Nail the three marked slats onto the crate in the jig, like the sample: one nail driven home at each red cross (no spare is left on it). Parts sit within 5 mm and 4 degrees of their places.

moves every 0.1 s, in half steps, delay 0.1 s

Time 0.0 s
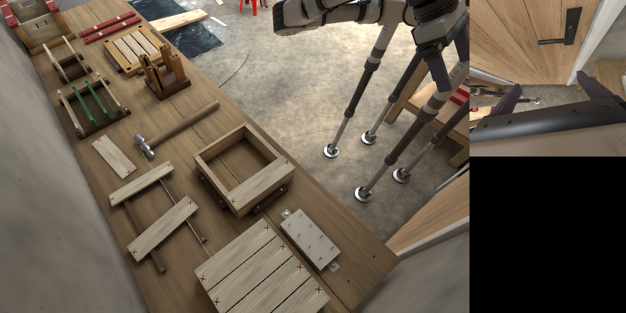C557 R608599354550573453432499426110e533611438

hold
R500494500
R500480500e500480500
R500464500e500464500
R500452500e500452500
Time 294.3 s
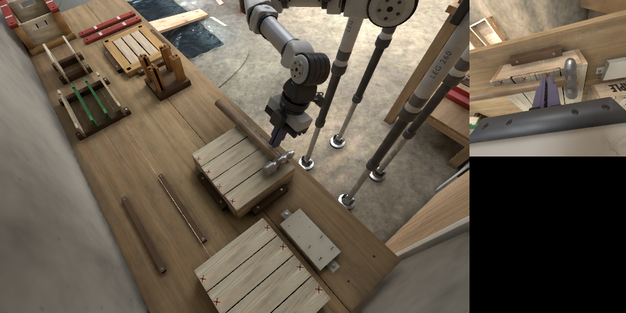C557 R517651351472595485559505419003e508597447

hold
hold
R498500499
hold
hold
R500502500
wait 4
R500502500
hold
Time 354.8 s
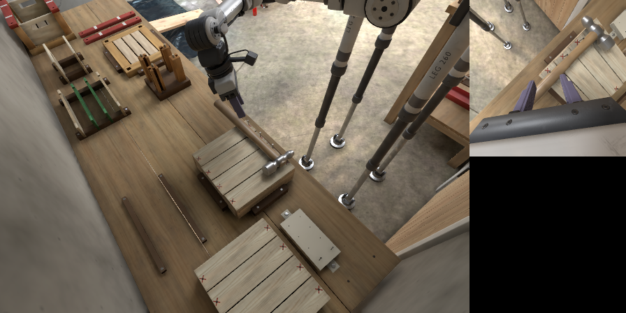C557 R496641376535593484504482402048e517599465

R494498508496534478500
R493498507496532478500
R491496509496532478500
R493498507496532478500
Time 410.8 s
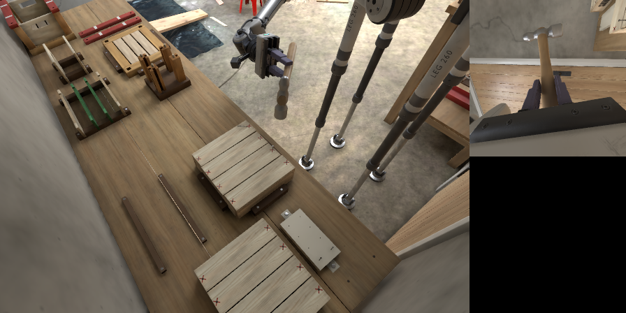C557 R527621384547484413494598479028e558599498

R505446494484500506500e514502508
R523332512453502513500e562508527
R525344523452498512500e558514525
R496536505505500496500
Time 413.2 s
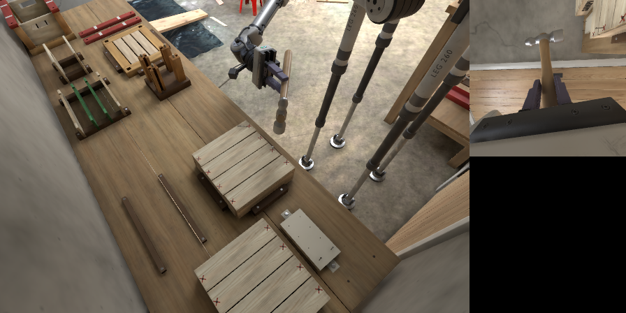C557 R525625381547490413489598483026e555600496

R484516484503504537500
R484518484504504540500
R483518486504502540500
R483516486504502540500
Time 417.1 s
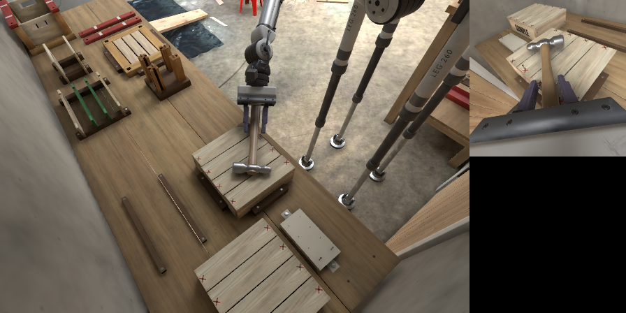C557 R504653364492552415400492505040e542585490

R501472496
R500446493
R500452493e506478502
Re510516507
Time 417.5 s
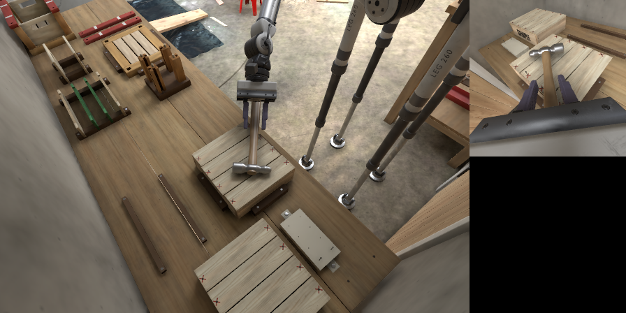C557 R504646363492552415400493505040e543581490

Re515544513
Re515554513
Re519558511
Re520562510
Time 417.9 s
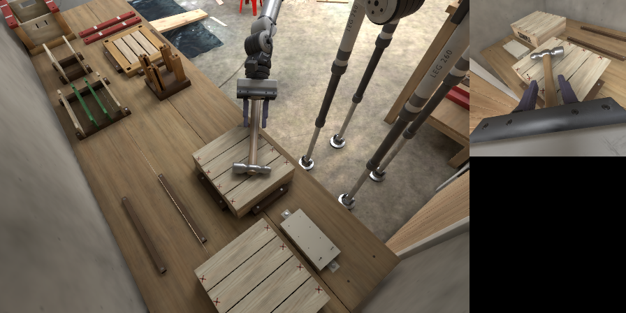C557 R504645362492551415400493505040e545587492

Re523572506
R500498500501500498478e522572504
R497486500504506495500e513540502
R493474500506514492500e496486499
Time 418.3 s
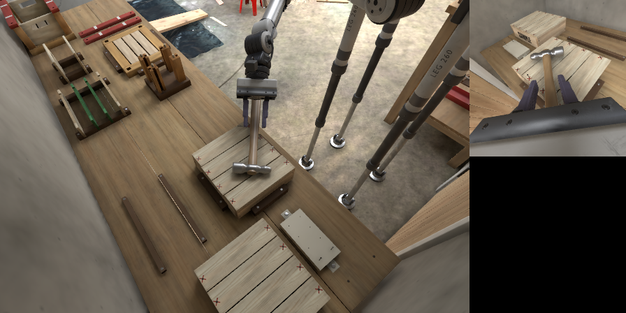C557 R504645363492552415400493506040e550601493

R490476500509524487500e481436499
R490488503513528482500
R489498505514530481500
R488500506512530479500
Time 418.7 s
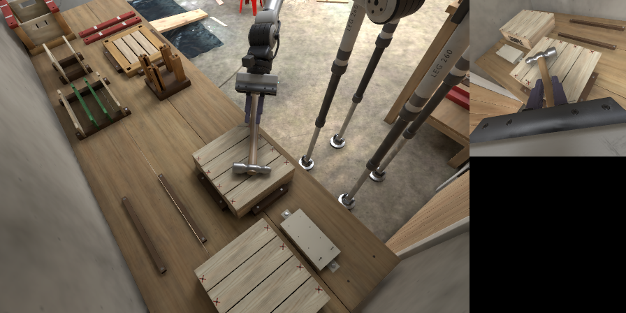C557 R502641363484559421402502522018e547593493

R489500505511532481500
R490498507514532481500
R490498507514532481500
R490498507514532481500
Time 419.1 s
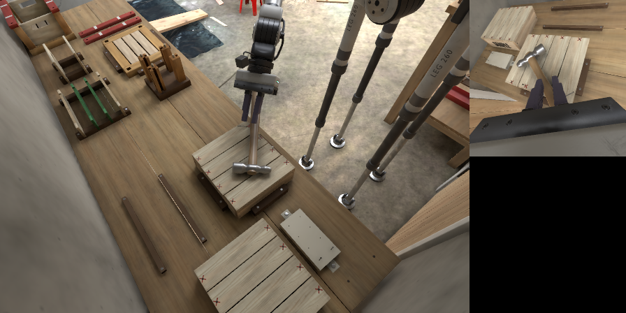C557 R500641364476569432411512543018e543586490

R490500507511532481500
R490500507513532482500
R490500507514532481500
R491500509514530481500e470468473
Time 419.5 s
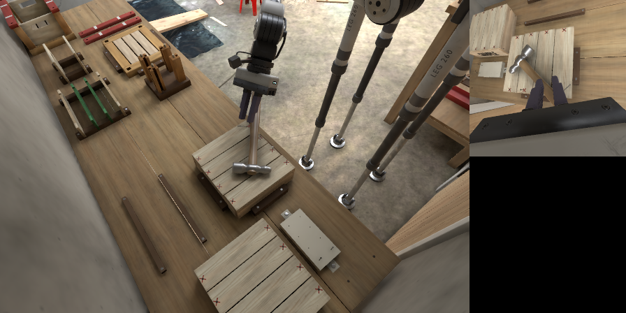C557 R498641366472578444425518563018e538584487

R491500509514530481500
R493500510514530481500
R493500507514532481500
R493500507514532481500
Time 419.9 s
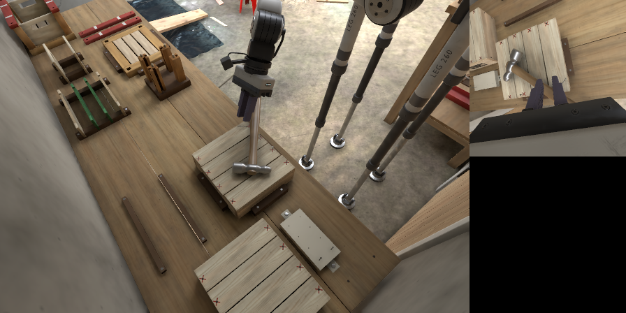C557 R496641368473587459443520580018e532578481

R494500508514530481500
R493500510514530481500
R493498510514530481500
R494498508514530481500
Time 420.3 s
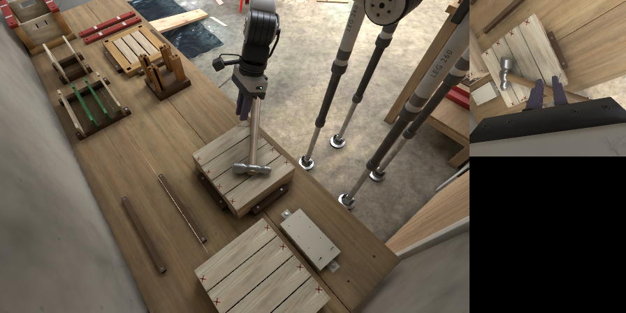C557 R495641369478594473465518592018e526573474

R495498506514530481500
R494498508514532481500
R494498508514532481500
R496498509513530482500
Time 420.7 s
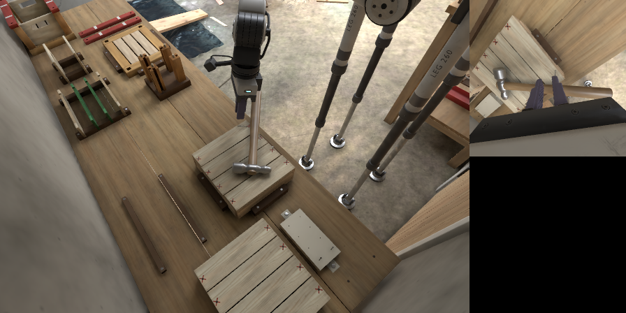C557 R494640371487598487488512599018e521568468

R497504508513530482500
R497512508514530481500
R498532503511522485500
R499550502506512492500
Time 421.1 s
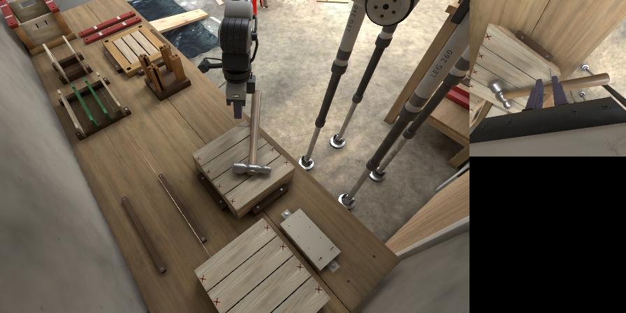C557 R493642372498600498510502599018e518567461

R499544502
R500520500
hold
hold
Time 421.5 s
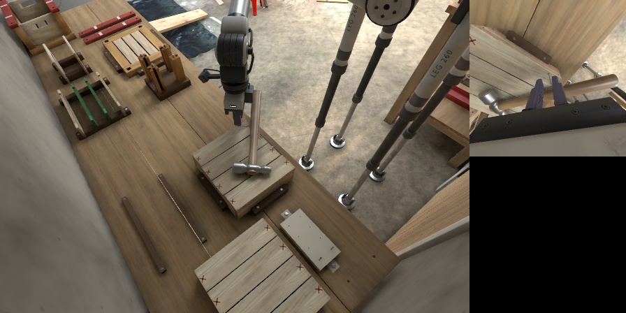C557 R493649372500600499513501599018e515570459

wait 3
R499516502
R500530503
R500536503
R500528503
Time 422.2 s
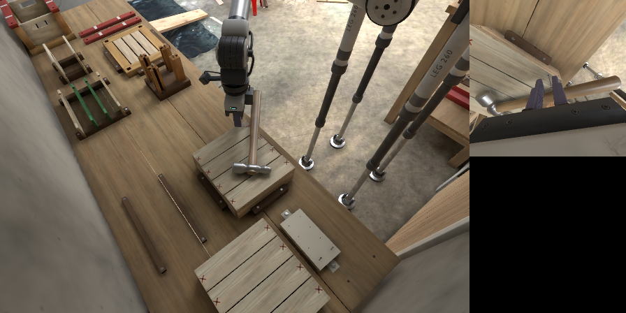C557 R493652373500600499513501599018e515571459

R500520503
R500514500502502501500
R500508500
R500504500
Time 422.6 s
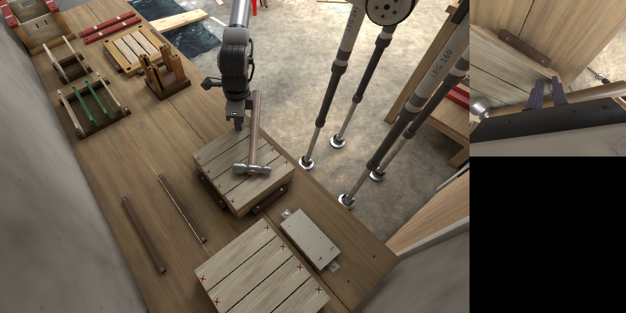C557 R493656373500600500513500599018e514573459

hold
hold
R500502500
R500500500500500500482
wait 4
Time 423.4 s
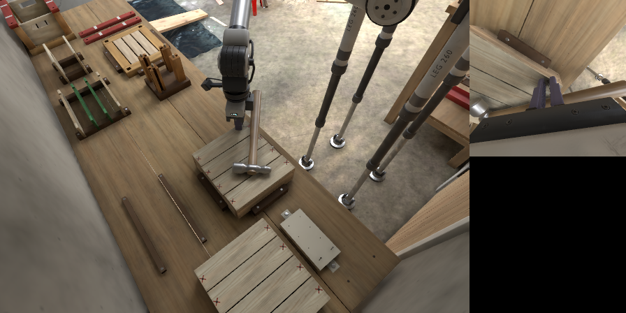C557 R493656373500600500514500599004e514573459

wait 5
R500502500
hold
hold
R501476498
R504450491
R514432471
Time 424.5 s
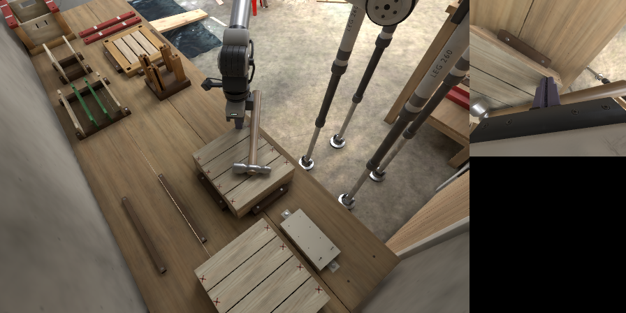C557 R493655373500600500514500599003e515573459

R527436448
R538458424
R545484409
R547498403
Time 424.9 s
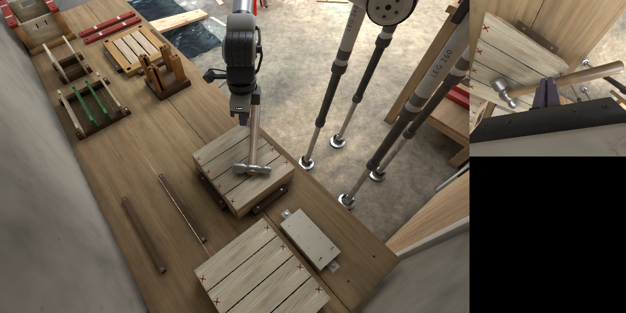C557 R498643363500600500514500599003e513566452

R547500403
R547500403498500499500
R549500405
R549500405
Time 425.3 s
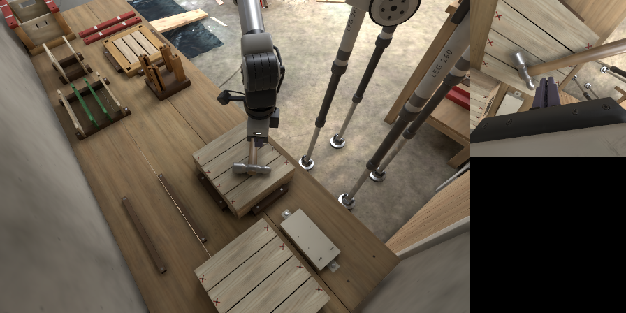C557 R508643344500600500514500599003e506566433

R549500405
R547500403
R547500403e499514398
R547500403
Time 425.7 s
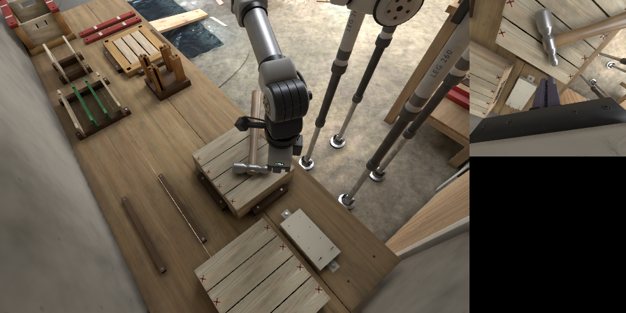C557 R518643324500600500514500599003e504566413

R549506405
R546526412
R540548420
R529574439
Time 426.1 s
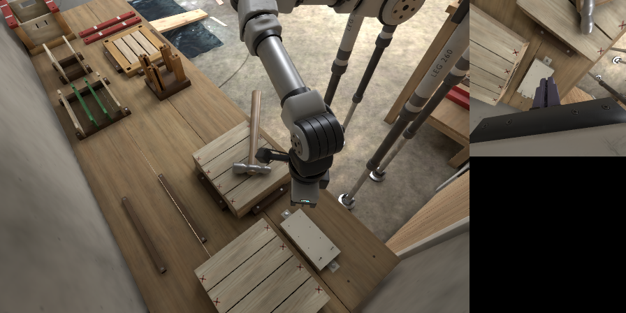C557 R528645305500600500514500599003e506570392

R519588460
R511586478
R507568487
R503538492
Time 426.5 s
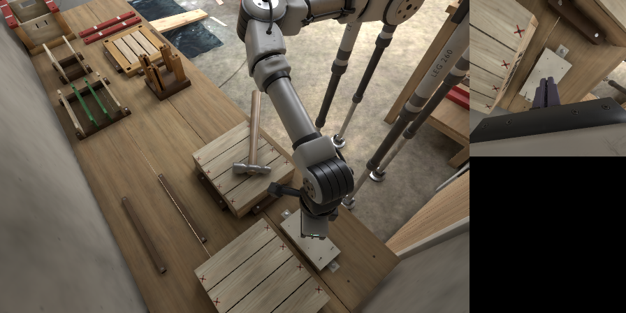C557 R533661296500600500514500599003e508579381

R501514498
hold
hold
hold
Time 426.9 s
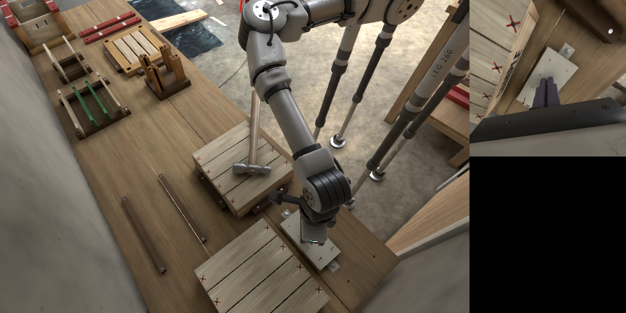C557 R533666295500600500514500599003e509582379

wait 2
R500504500
R501510498
R501514498
R500512500500500500513
R500508500
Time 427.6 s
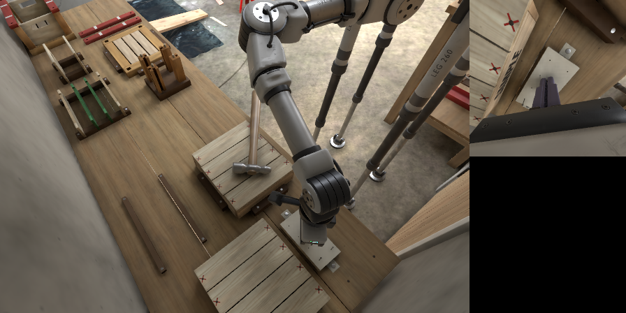C557 R533667295500600500514500599003e509583379

hold
hold
hold
hold
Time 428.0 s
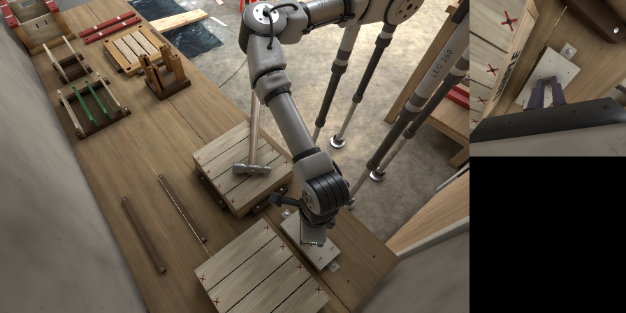C557 R533668295500600500514500599015e509583379

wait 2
R503470500501500498500
R512442494501498496500
R541446473498496489500
R573474457497494483500
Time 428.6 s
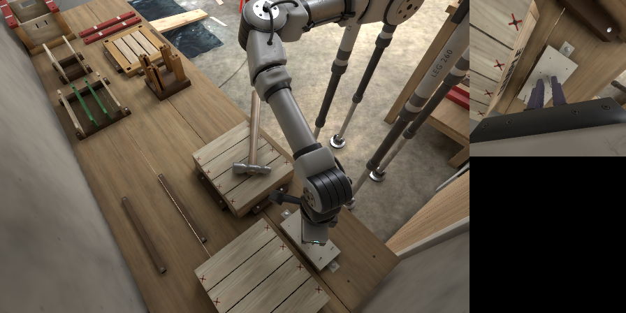C557 R534663294501600500513500599016e509580379

R579498448498494482500
R563508454499496487500
R534508473
R513502489500500497500
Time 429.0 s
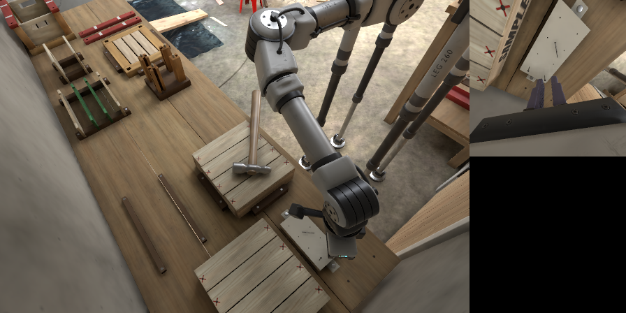C557 R548660285512599500510499600016e513583371

hold
hold
hold
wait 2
R500510500
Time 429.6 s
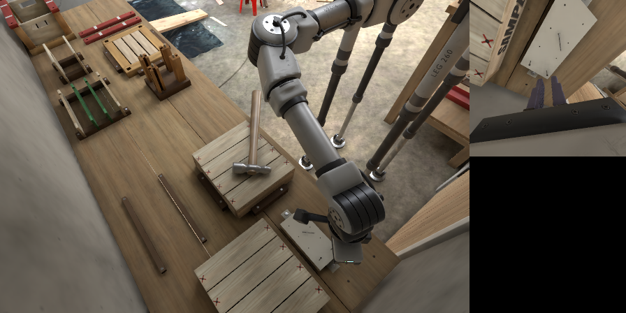C557 R550661284513599499510499600016e513584370

R499520502
R499522502
R500516500
R500510500
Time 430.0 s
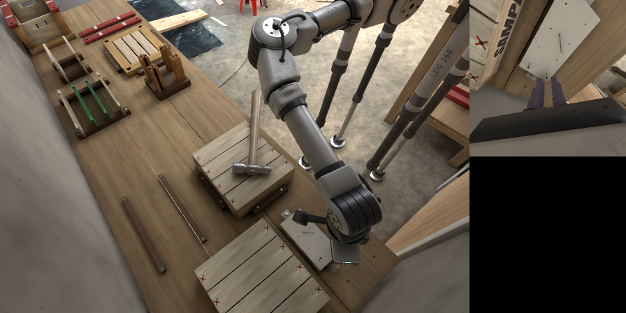C557 R550663284514599499510499600016e513586369

hold
hold
R500498500499500502485
hold
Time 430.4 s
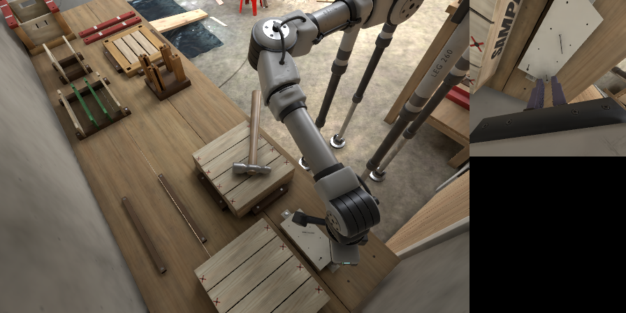C557 R550665284513599499510499600016e513586369

hold
hold
hold
hold
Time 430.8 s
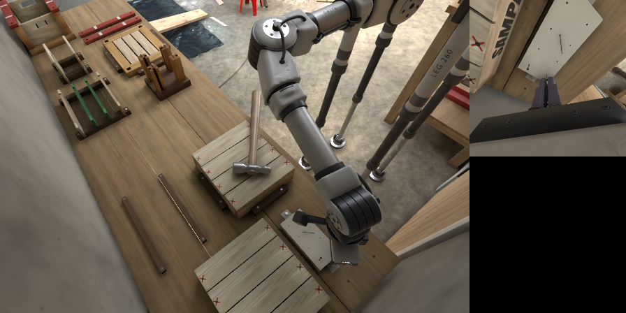C557 R550665284513599499510500600003e513586369

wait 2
R500480500
R500456500
R500426500
R498408503
